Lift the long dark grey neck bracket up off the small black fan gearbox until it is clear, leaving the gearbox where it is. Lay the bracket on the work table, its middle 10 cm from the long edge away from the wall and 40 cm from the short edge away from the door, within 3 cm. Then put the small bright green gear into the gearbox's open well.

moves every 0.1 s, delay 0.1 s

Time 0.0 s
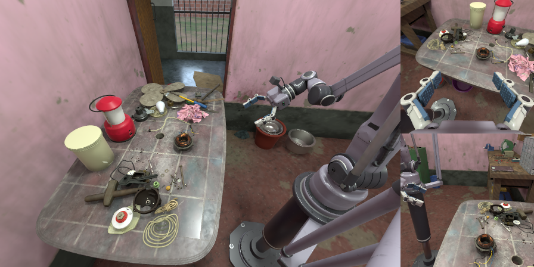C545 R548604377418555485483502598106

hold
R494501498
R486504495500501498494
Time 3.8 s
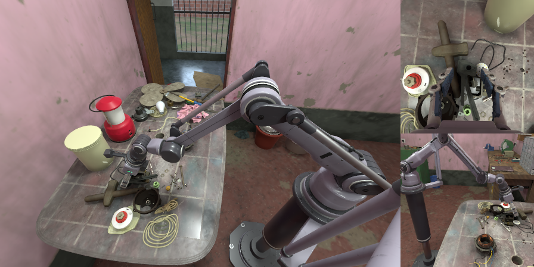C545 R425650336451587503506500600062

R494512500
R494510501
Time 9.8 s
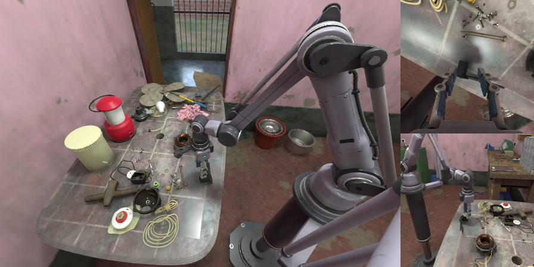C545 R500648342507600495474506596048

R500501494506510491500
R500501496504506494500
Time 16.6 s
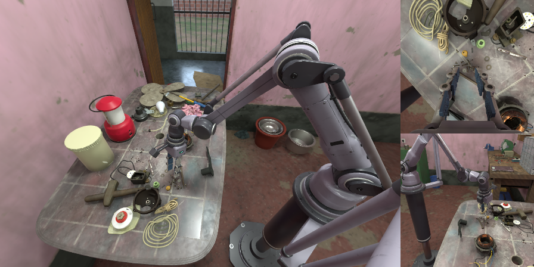C545 R470646341484596476432507573036

R472504493494486510493
R474504494494487509500
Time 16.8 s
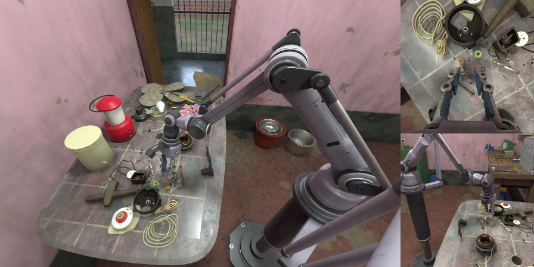C545 R463647339480593468422505563029

R477504494495489508500
R482503495497493505500
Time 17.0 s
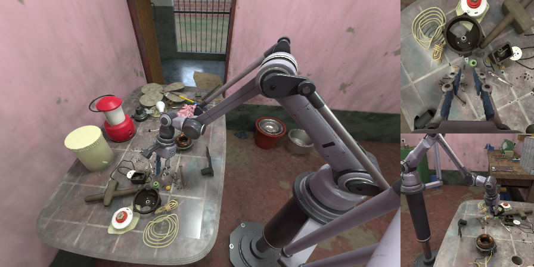C545 R458647338478591464418503557028

R487502497499497502500
R493502498499499501500
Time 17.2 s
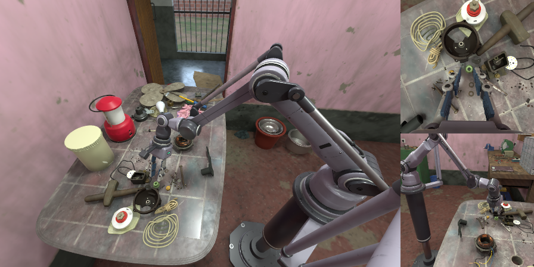C545 R454648337477589460414501552028

R497501499
hold
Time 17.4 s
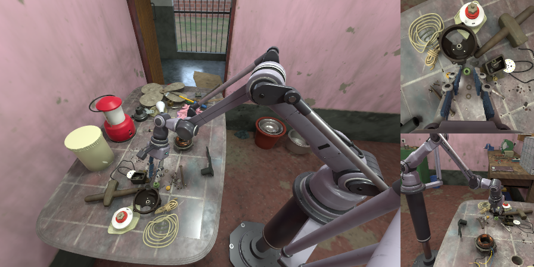C545 R452648336477588459414501551028

hold
hold
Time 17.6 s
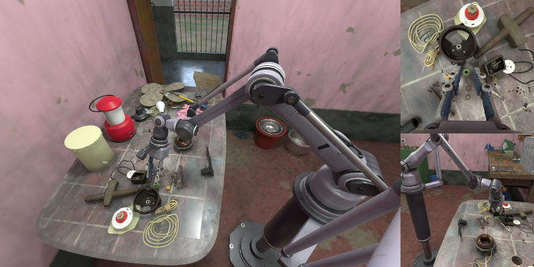C545 R452648336476588459414500551028

R500507499
R500514498
R500516498
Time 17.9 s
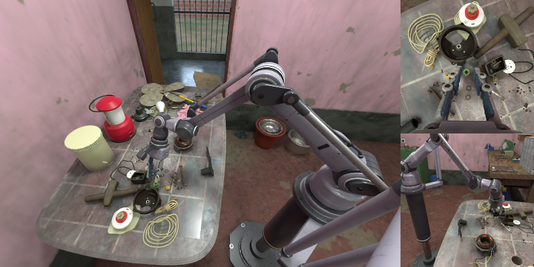C545 R452650336476588459414500551028

R501514499
R501513499
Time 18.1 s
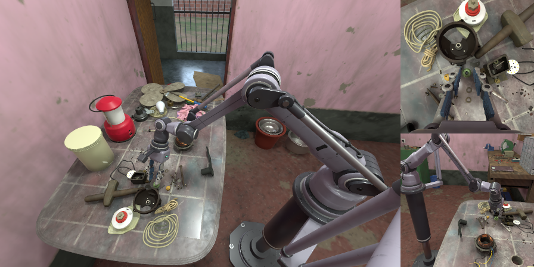C545 R452653336476588459414500551028

R500513500
R500512500
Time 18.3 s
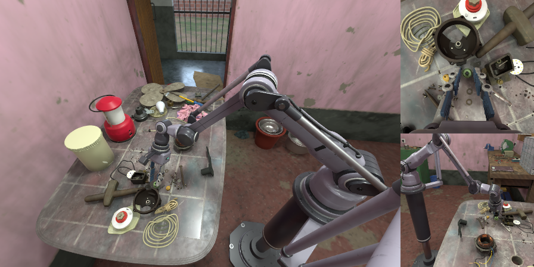C545 R452656336476588459414500551028

R500510500
R500506500
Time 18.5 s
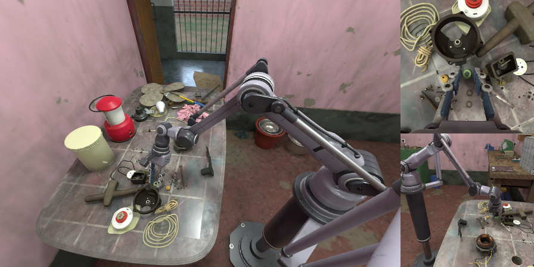C545 R452659336476588459414500551028

R500502500
hold
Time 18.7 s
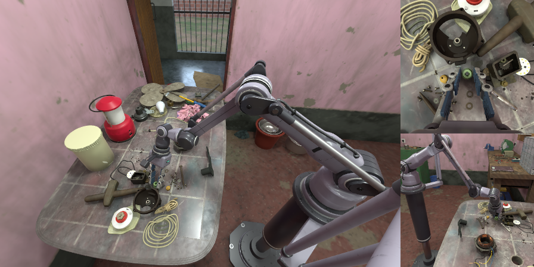C545 R452660336476588459414500551028

hold
R500500500500500500482
hold
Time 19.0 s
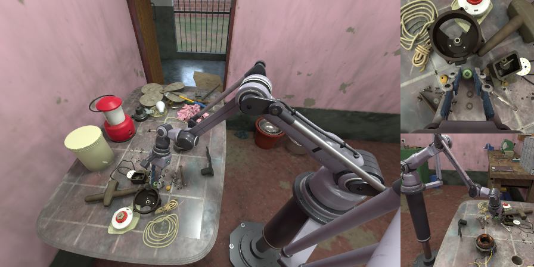C545 R452660336476588459414500551028

hold
hold
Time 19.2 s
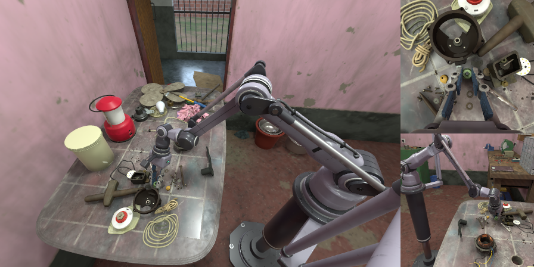C545 R452660336476588459414500551018

hold
hold
R500490500
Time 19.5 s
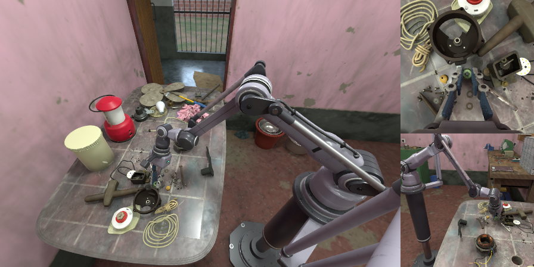C545 R452660336476588459414500551018

R499479500
R496472501
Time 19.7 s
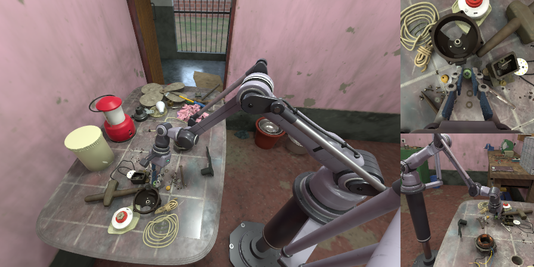C545 R452656336476588459414500551018

R491470503
R480479506
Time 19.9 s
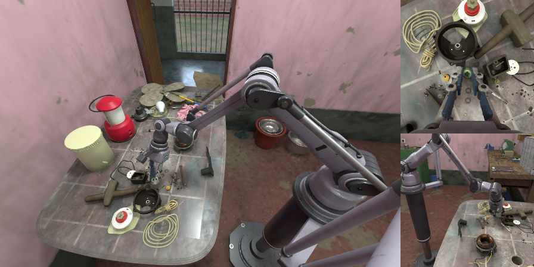C545 R451651336477588459414501551018

R470490508
R466498509
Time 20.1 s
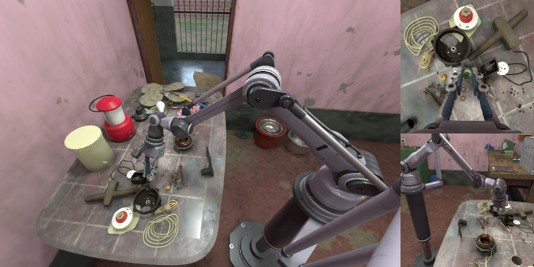C545 R446647338477588459414501551018

R468501509
R476504507
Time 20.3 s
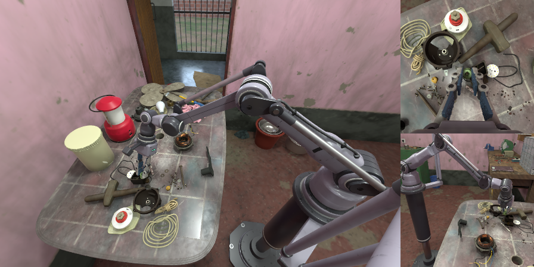C545 R439647340477588459414501550018

R486506504
R494505502
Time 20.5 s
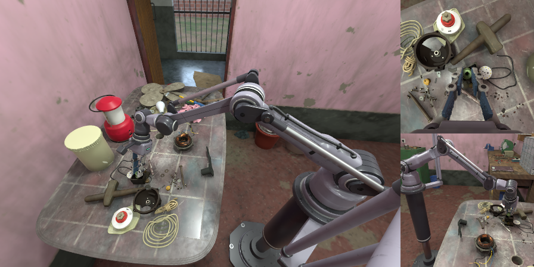C545 R434648341477588459414501551018

R498503501
hold
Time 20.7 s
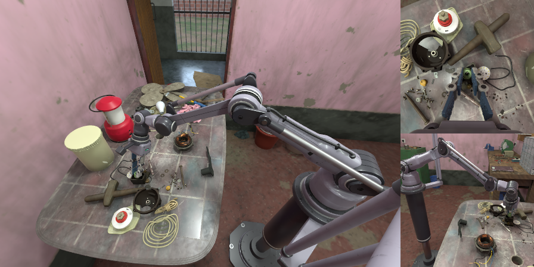C545 R433649341476588459414500551018

hold
R500500500
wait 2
R499501500
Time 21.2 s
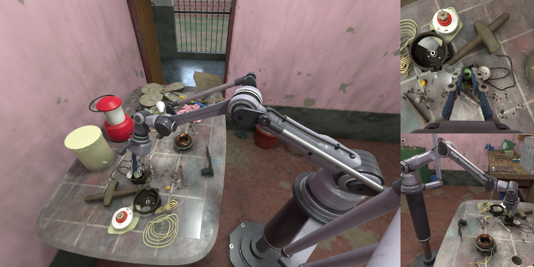C545 R433649341476588459414500551018

R499502500
R499503500
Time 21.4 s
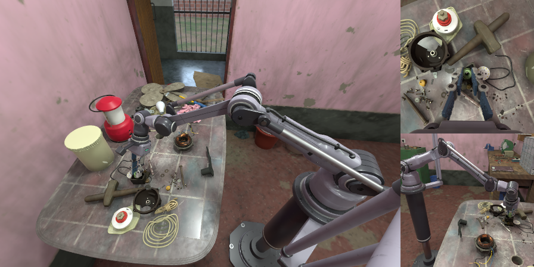C545 R433649341476588459414500551018

R500504500
R500504500
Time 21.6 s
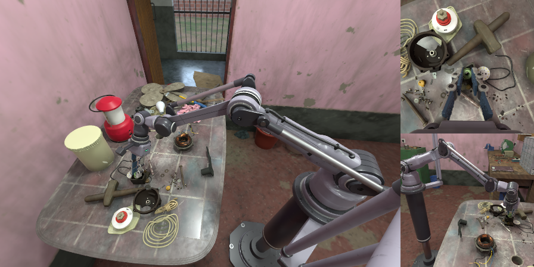C545 R433650341476588459414500551018

R500503500
R500502500
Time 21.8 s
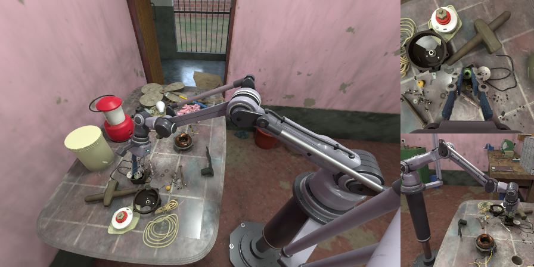C545 R433651341476588459414500551018

hold
hold
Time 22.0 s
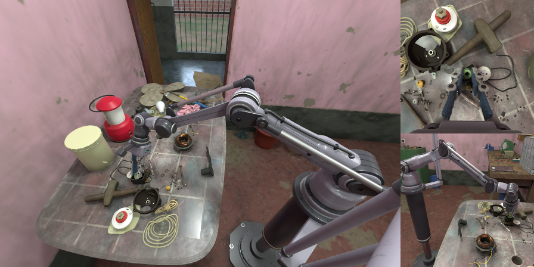C545 R433651341476588459414500551018

hold
R500500500500500500510
hold
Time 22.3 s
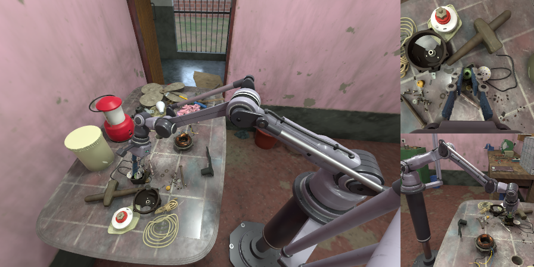C545 R433651341476588459414500551018

hold
hold
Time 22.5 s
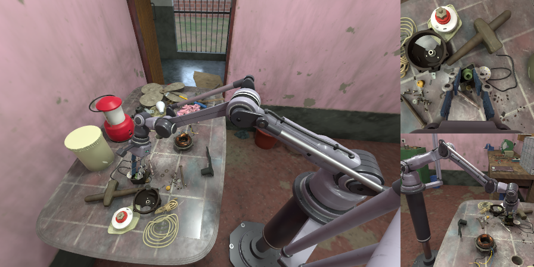C545 R433651341476588459414500551028

R500496500
R500489500
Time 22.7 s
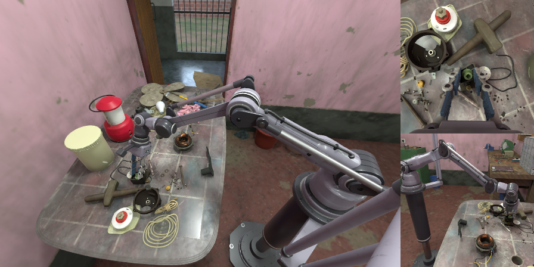C545 R433651341476588459414500551028

R502479500500500500514
R506469499
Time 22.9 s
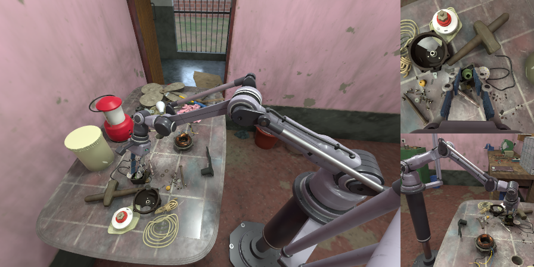C545 R433646341476588459414500551029

R513463497500500500532
R521462495
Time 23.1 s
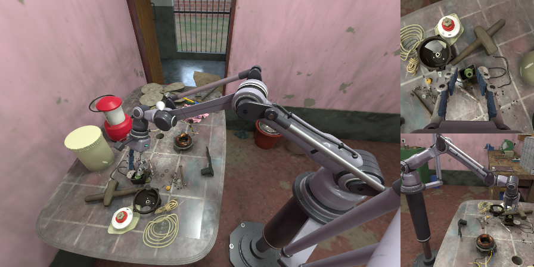C545 R436638341476588459414500551054

R523468494500500500516
R519477495
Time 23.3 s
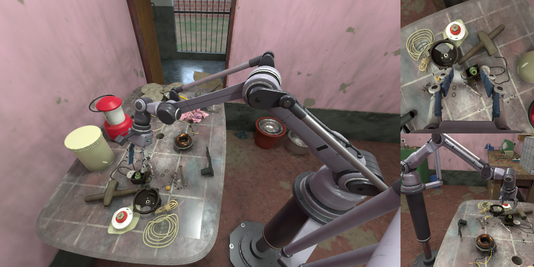C545 R440632340476588459414500551064

R511486497
hold
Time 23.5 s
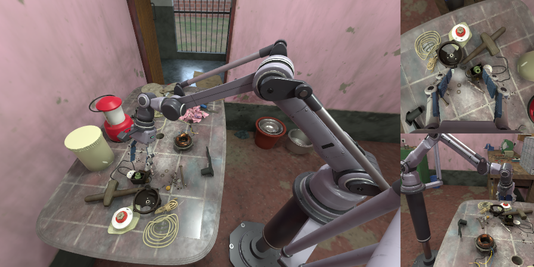C545 R443628339476588460414500551070

R501499500
hold
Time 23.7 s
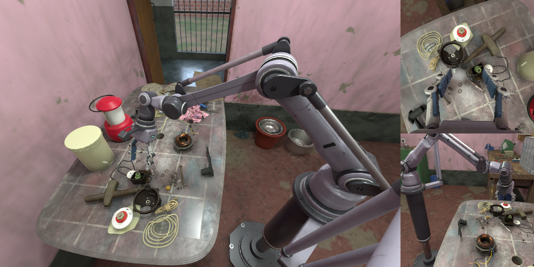C545 R444627339476588459414500551070

hold
hold
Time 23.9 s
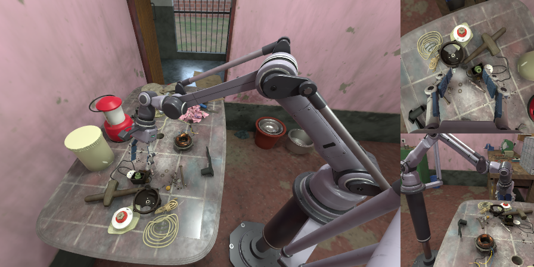C545 R444627339476588459414500551070

hold
hold
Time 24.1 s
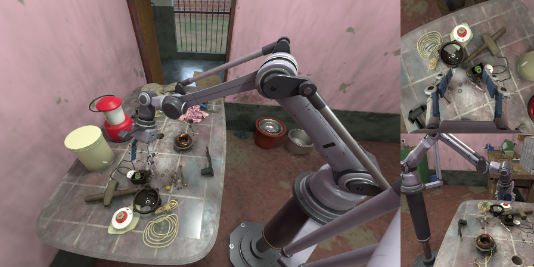C545 R444627339476588459414500551070

hold
hold
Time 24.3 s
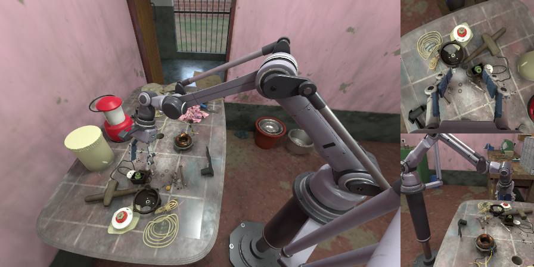C545 R444627339476588459414500551070

hold
hold
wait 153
done
